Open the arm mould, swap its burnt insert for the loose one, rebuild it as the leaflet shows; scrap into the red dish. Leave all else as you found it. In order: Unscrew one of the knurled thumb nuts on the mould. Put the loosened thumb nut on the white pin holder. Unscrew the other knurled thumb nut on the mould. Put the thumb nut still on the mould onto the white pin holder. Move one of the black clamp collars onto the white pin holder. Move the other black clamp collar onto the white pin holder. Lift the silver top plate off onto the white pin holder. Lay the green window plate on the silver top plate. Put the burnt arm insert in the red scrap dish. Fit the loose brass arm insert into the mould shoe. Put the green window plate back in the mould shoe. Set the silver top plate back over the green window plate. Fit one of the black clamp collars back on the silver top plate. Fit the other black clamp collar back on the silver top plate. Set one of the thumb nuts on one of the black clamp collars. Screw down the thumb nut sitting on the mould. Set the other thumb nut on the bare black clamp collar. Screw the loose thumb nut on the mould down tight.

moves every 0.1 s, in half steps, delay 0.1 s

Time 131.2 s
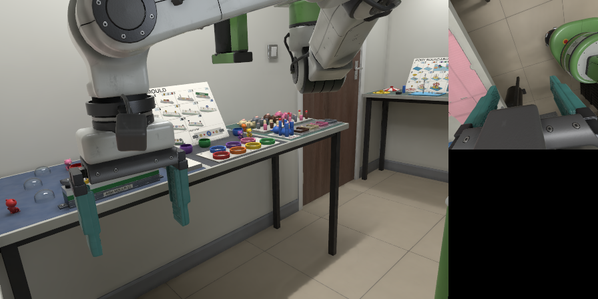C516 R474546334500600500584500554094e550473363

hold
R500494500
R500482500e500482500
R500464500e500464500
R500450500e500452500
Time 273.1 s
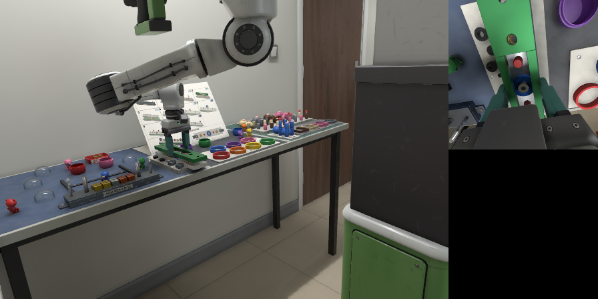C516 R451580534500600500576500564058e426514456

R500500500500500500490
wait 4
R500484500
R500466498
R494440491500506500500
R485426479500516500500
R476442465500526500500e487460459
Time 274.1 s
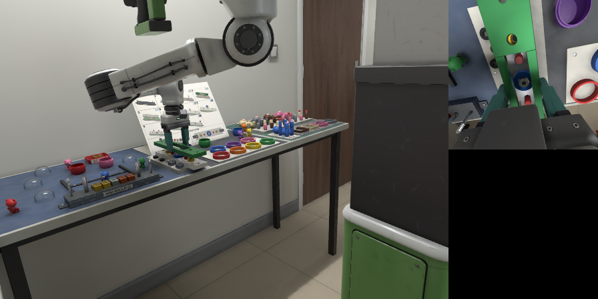C516 R450571533500600500578500562058e424509453

R469472456500534500500e491472450
R466490453500536500500e495484446
R464494453500536500500e498488445
R464496451500536500500e500488443
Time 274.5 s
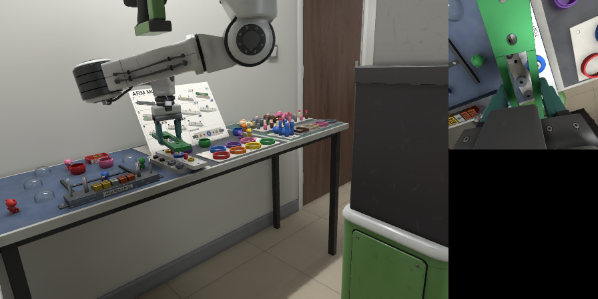C516 R444566524500600501591500541058e423504442

R464498451498536500500e501488447
R466496451498536500500e503488448
R466496453500536500500e505490448
R464496453500536500500e506488444
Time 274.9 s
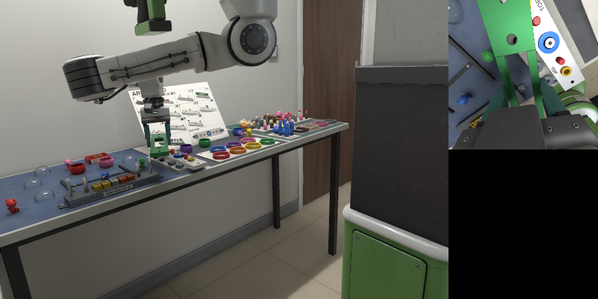C516 R437566513500600500599500515058e424502430

R464498451500536500500e511504449
R466496451500536500500e516522446
R466496451500536500500e515512448
R466496453500538500500
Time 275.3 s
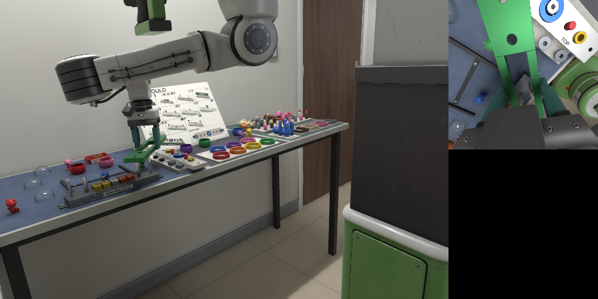C516 R428566502501600500599499484058e427504419

R464496453500538502500
R466496453500536500500
R466496451500536500500
R464496451500536500500
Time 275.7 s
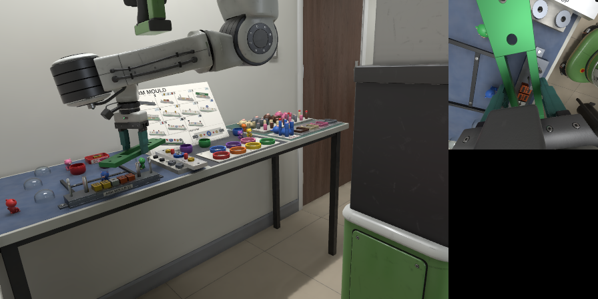C516 R421566492501600500591499457058e430502410

R464496451500536502500
R464496453500536502500e515484462
R466496453500536500500e514482466
R467498455500534500500
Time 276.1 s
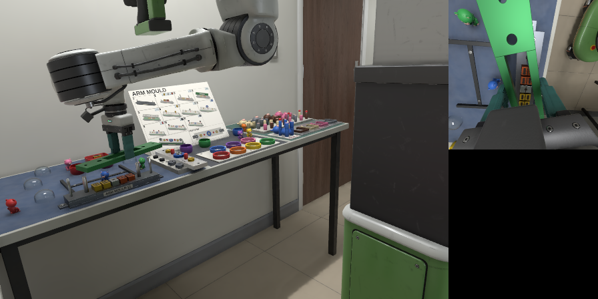C516 R415566483500600500578500437058e433500401

R473500461500528500500
R482508474500518500500
R492516488500508500500
R498512498
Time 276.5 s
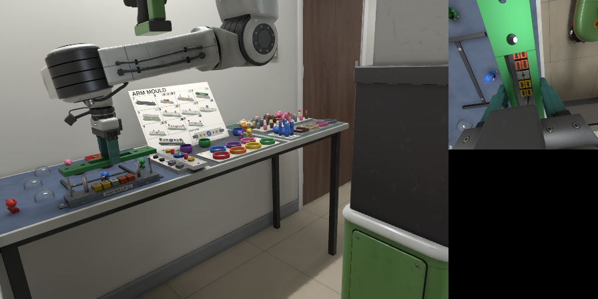C516 R410567476501600500566500424058e436500398

hold
R502496500500502500500
hold
hold
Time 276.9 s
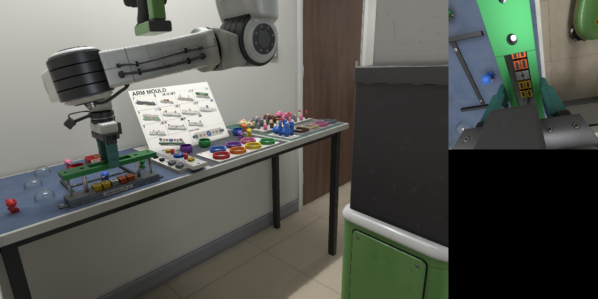C516 R410569475500600500565500424058e436501398

R500504502
R500512502
R500520502
R500520500
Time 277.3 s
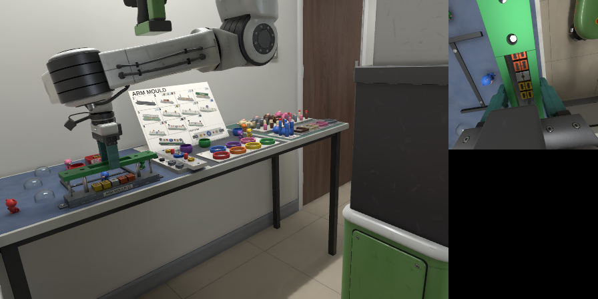C516 R410571476500600500565500424058e436502398

R500520500
R500516500
R500508500
hold
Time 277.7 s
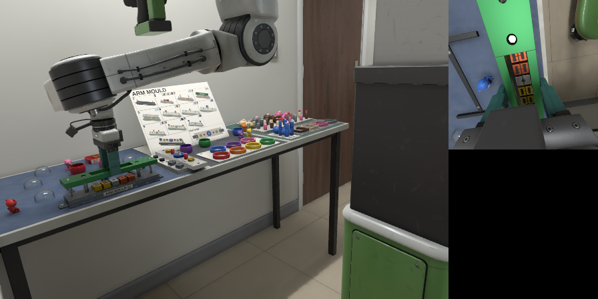C516 R410575476501600500565500424058e436505399

R502498500
hold
hold
R500506500
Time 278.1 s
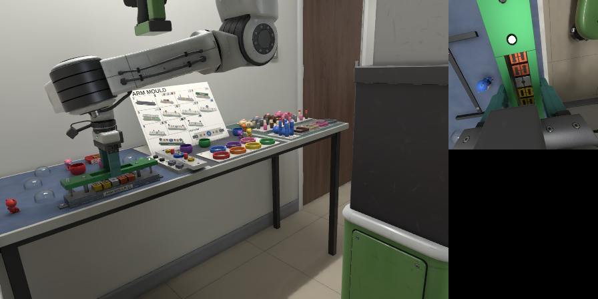C516 R410576476500600500565500424058e436505399

R500516500
R500524500e499506504
R500522500
hold
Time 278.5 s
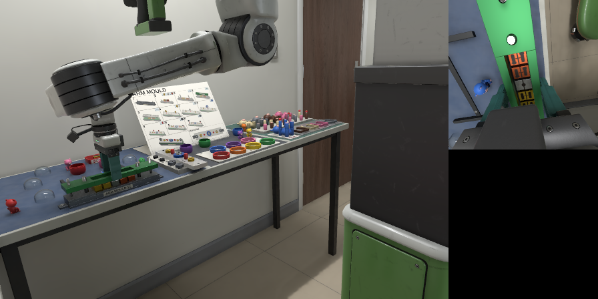C516 R410580476500600500565500424058e436507399

R500502500
hold
hold
hold
R500502500
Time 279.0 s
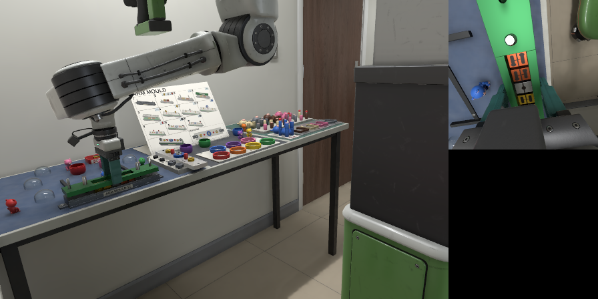C516 R410581476500600500564500424058e436507399

R500506500
R500510500
R500512500500500500510
R502508500
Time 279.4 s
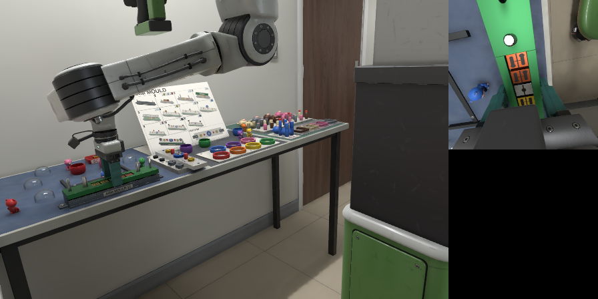C516 R409584476501600500564500424058e436509399

hold
hold
hold
hold
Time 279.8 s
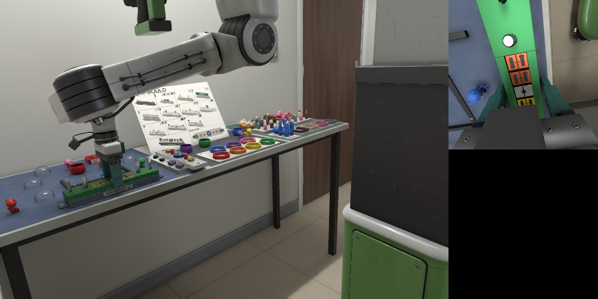C516 R410584476501600500564500424068e436509400

hold
hold
R500484500
R500466500
R502438502500498502500
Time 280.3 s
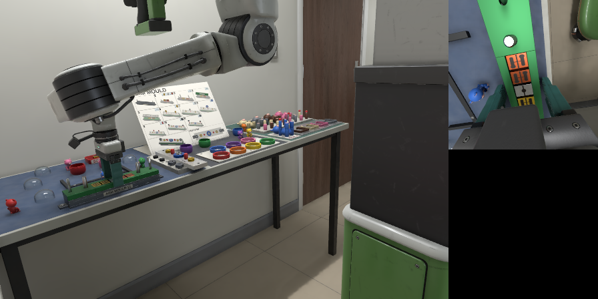C516 R410581476501600500564500424068e436507399

R506422509500492502500
R527430533500474500500e485466518
R546456561500452500500e474482544
R559480580500440500500
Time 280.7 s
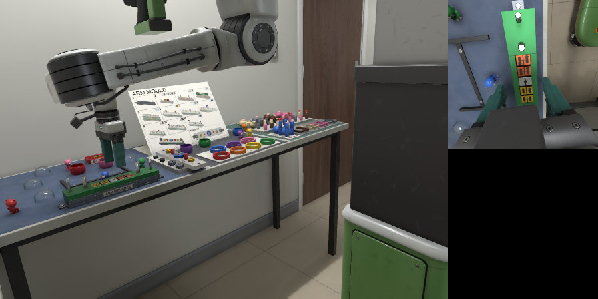C516 R416567485499600500581500441068e433501403

R562494584500434500500
R564498585500432500500
R564500585500432498500
R564500585500432498500e480518588
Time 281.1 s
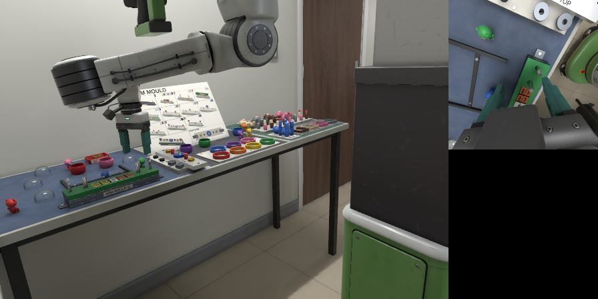C516 R428566501500600500598500480068e427505418

R562500584500432500500e483514593
R564500587500432500500e487516593
R564500585500432500500
R562498584500434500500
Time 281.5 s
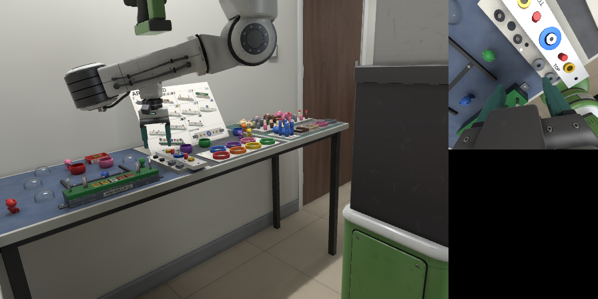C516 R442567521500600499594500535068e424509439

R561502580500436500500
R547518563500448500500
R533532543502466500500
R516536521502482500500
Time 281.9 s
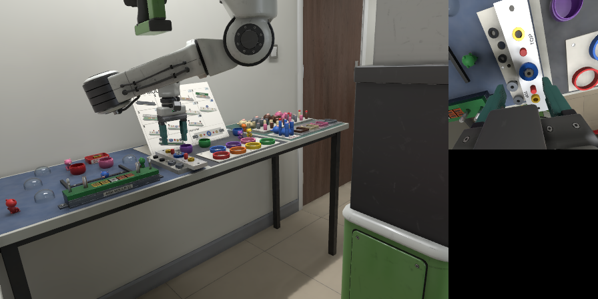C516 R451570533500600499579500562068e426515454

R507532507e505514505
R500518502
hold
R500500500
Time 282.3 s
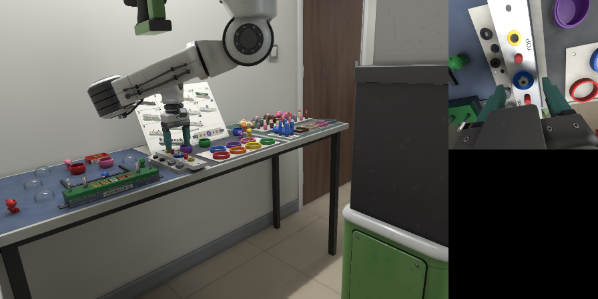C516 R451575534500600500577500564068e427516455

R500500498
hold
R500506500
R500516500
R500530500
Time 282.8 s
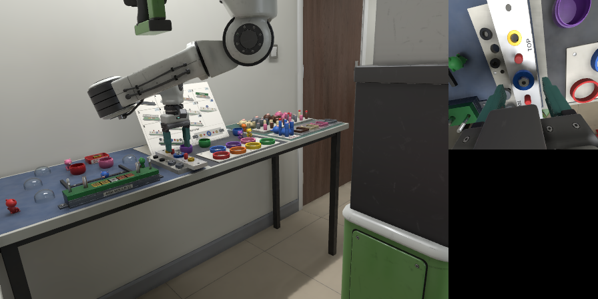C516 R451576534500600500577500564068e427517455

R500540500
R502542500
R500534500
R500522500
